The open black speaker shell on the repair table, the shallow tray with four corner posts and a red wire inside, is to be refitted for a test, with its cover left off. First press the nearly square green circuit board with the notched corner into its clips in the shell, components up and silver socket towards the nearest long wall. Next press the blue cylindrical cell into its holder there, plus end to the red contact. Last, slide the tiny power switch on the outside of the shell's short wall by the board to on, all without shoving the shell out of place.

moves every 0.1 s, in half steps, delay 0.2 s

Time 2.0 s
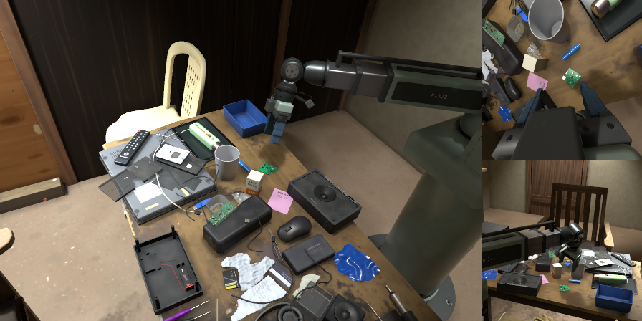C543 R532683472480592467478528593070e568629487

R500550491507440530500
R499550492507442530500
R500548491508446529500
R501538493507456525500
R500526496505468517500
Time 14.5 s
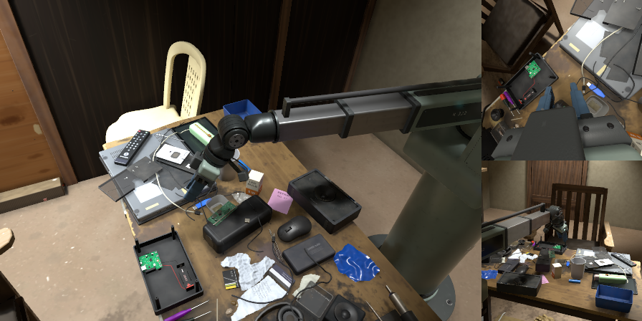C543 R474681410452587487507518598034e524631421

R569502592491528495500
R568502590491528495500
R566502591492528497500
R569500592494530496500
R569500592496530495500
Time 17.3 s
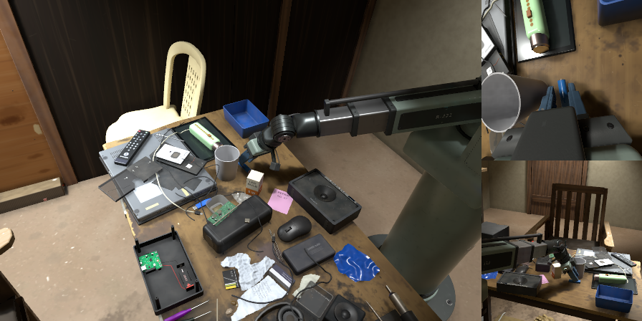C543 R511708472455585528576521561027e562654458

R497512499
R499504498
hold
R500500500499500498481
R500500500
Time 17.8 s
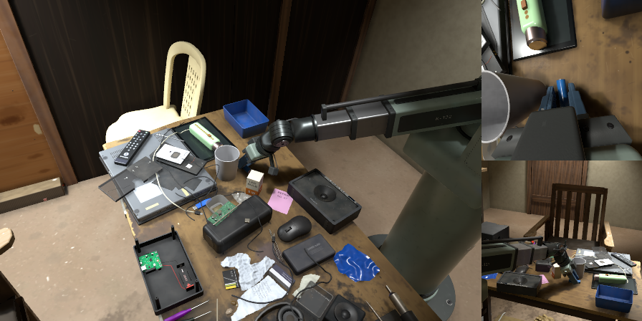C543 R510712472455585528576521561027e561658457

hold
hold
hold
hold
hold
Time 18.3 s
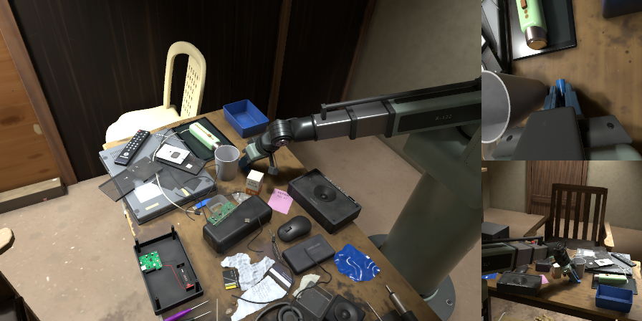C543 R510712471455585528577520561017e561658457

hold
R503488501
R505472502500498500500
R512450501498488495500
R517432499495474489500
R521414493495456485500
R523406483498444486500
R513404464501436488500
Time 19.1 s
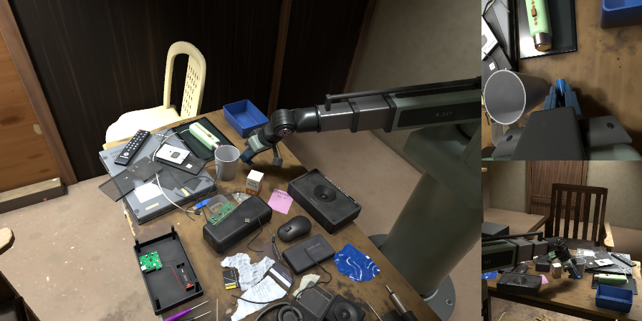C543 R513703472456587523572519567017e562649460

R499416442505434496500
R475446417509434500500
R460474404513436505500
R451494397517436508500
R451498397519436509500
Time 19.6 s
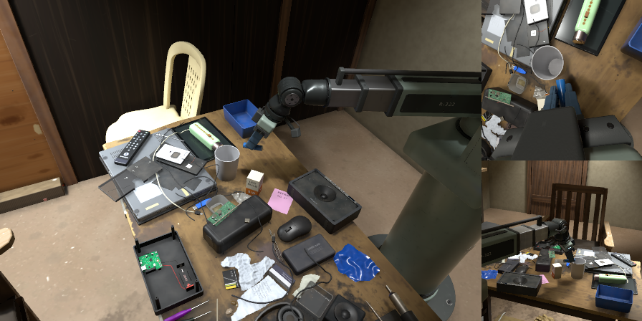C543 R514681460457590501528512595017e564630461

R451500397523438507500
R451500397525440507500
R451502399525440507500
R450502400525438507500
R451500399525438507500
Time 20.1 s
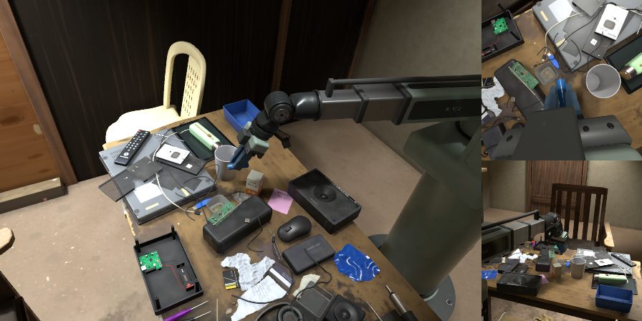C543 R503681437453588493478496598017e553630442

R451500397525438507500
R451500397525440507500
R451502399522438506500
R456502399520438500500
R459502400515438494500
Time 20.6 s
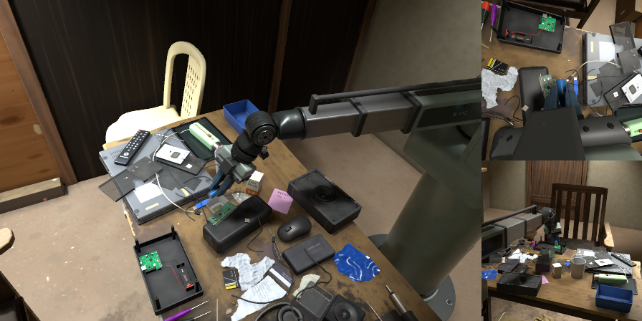C543 R489681408454588487429472565017e539630422

R461502401510436487500
R463504405502436480500
R469506413493440475500
R473510418486442473500
R478520425479444472500
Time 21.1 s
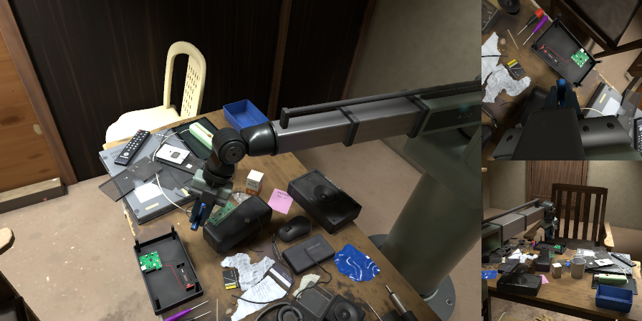C543 R479682385468592477406471519017e519629405

R484530433474446470500
R490538448469452470500
R495540463469458474500
R499536478476472480500
R502524490486486489500
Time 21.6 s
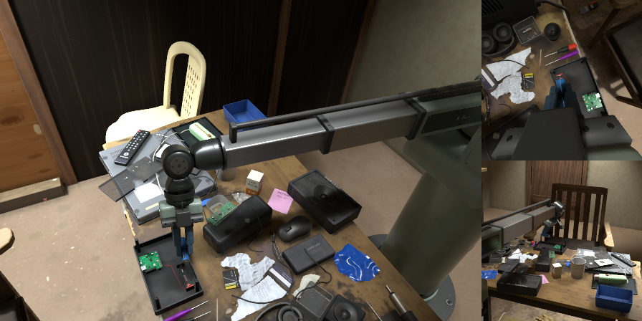C543 R473687364511588453405496469017e491636399

R501512497
hold
R500500500500500500500
hold
hold
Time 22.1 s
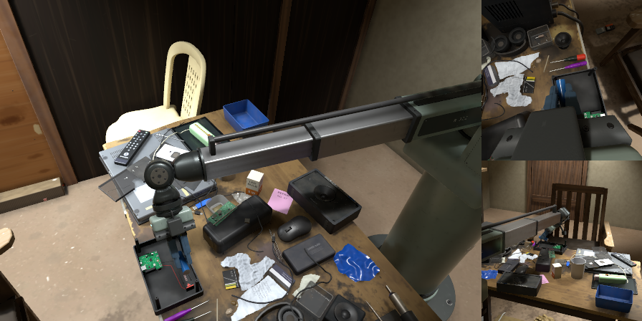C543 R473693361526580446410500456017e482645399

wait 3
R500516500500498500500
R503534501
R503554501500498500500
R505560502501498502500
R503552503
R501532502
R497516503503500501500
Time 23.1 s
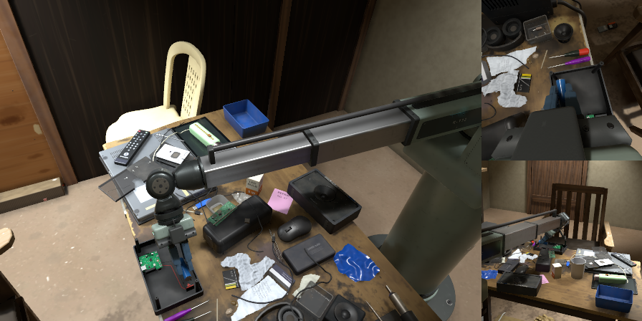C543 R474703361527580446411500455017e482654399

R497508503505498502500
R499506503511500506500
R500506500517500508500
R502508499514500507500
R500512500509500505500
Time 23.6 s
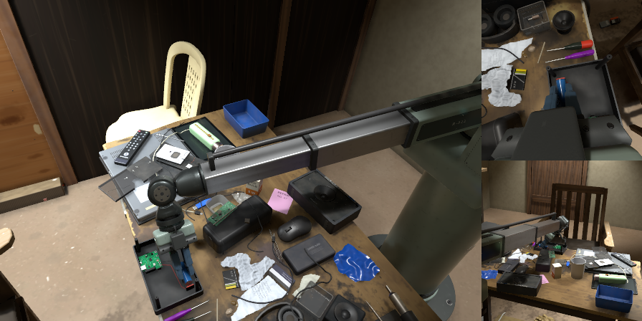C543 R473708362526583450411500454017e482657398

R500514500
R500510500
hold
hold
hold
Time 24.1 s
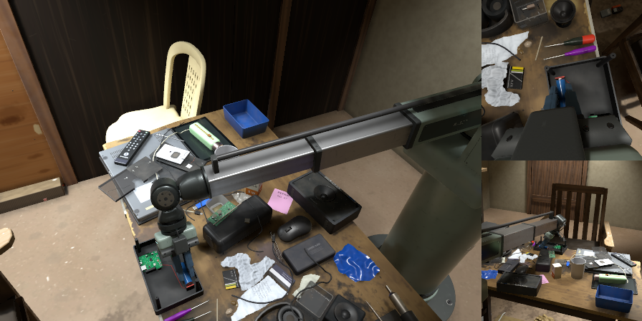C543 R474709362522587456411499454017e484656395

R500504500
R500500500500500500510
R500500500500500500506
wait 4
R500498500
R500488500
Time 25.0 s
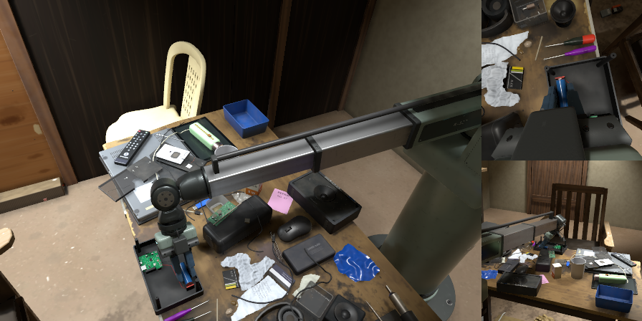C543 R474709362522587456411499454023e484656395

R500476500
R500474500
R500482500
R500492500
hold
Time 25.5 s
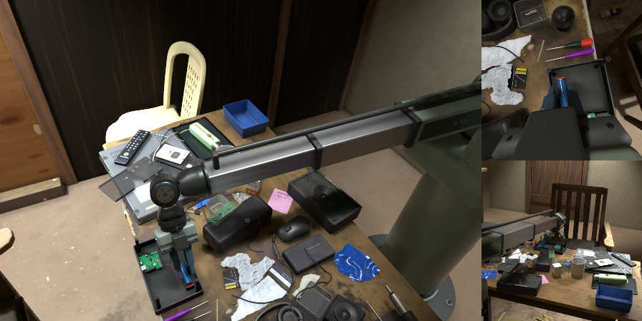C543 R474705362522587456411499454023e484653395

R500500500499500498477
hold
R500500500500500500500
hold
hold
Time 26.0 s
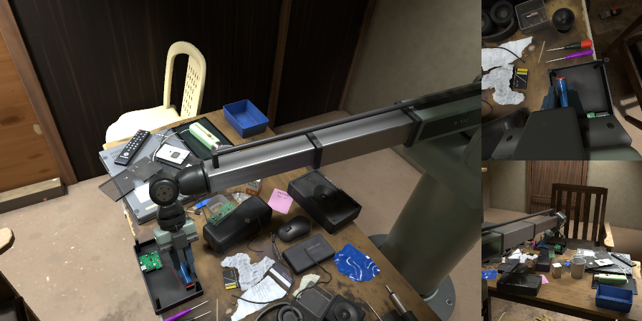C543 R474704362523587455411500454023e484652395

hold
hold
hold
R500502500
R502508499
R502516499
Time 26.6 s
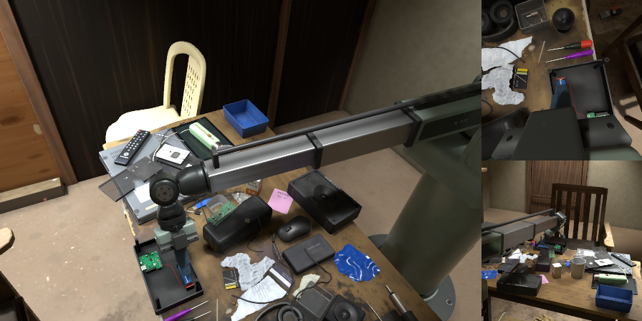C543 R474704362523587456411500454000e484652395

R501518497
R499516498
R500516500
R500518500
R500516500
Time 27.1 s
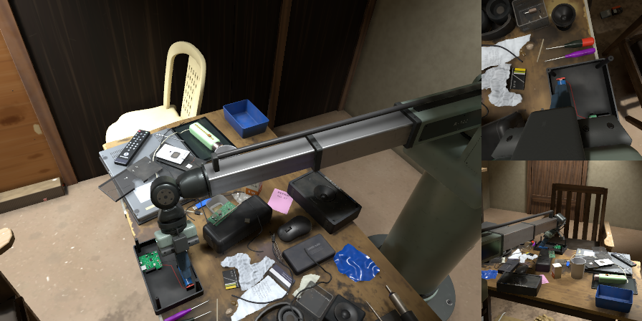C543 R474707361523587455411500454000e484655395

R500518500
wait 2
R500508500
R498496501503502501500
R492476506509520500500
R484456514515540500500
R471458528517554499500
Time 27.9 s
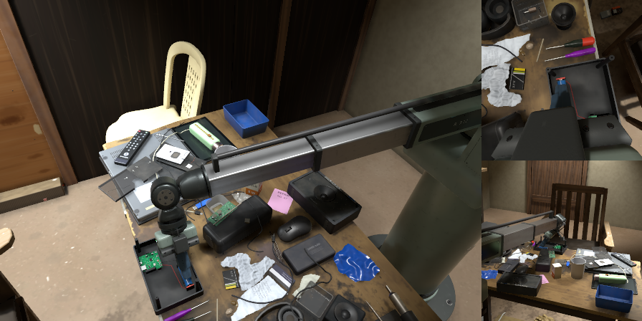C543 R474708362522587455411500455000e485655395

R457476541516562502500
R447490549512564503500
R447496549511566504500
R447498549506566504500
R447498549504566505500
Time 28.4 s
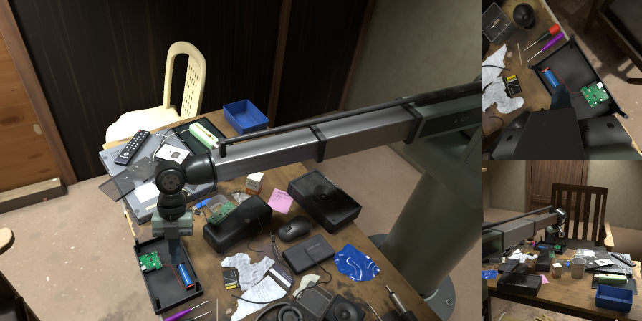C543 R466700369502592461400502499000e488645399

R448498551501564506500
R447500549497564508500
R447502547493564510500
R442504543491564510500
R441510535487562510500
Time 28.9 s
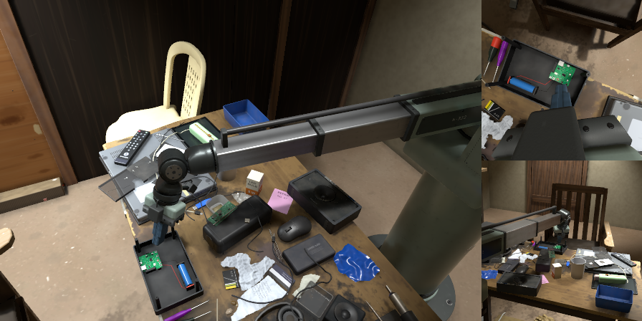C543 R452700382478592469415498553000e489645407

R444514522487554510500
R459516511491540508500
R479512503495522504500
R494508501
R498504501498502501500
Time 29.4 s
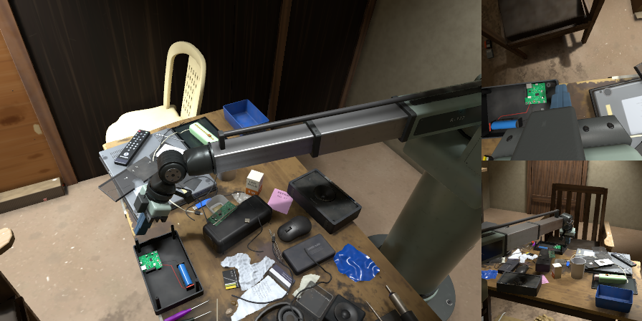C543 R438702389457587476451499587000e487650409

hold
hold
hold
R502500499
hold
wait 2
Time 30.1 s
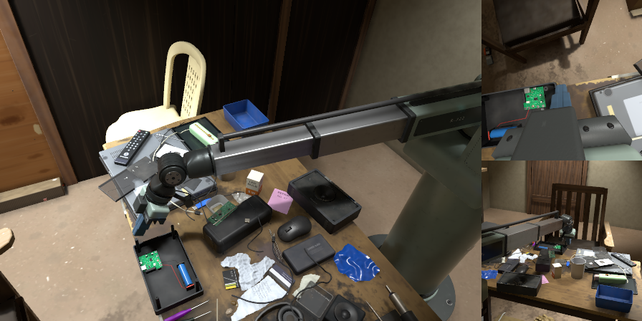C543 R438703389456587477454500589000e487651409

R500512500
R501524497
R503530497
R503524497
R501518497
R502514499
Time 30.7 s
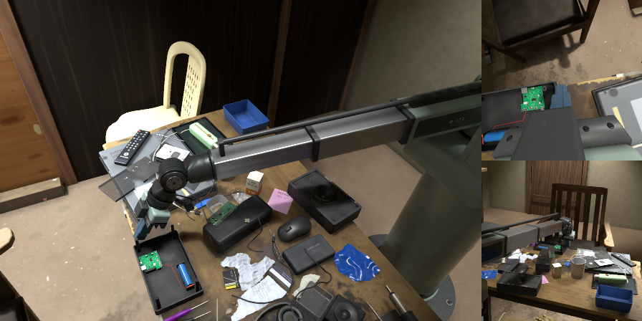C543 R438708389456587477454500589000e487655409

R505508502
R509504505502500499500
R509504505
R509504505
R506504504500500500500
